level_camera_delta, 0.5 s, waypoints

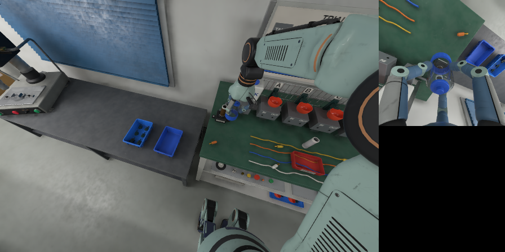R 198 453 382, 0 100 1, -95 0 31, 42, tips 0 -30 146, 23 12 145, -25 17 146. Base. Camera 647, 0 84 54, 100 0 0

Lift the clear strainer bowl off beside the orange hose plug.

R505550439499609501485t500525488i473486484m527474480 B500500500
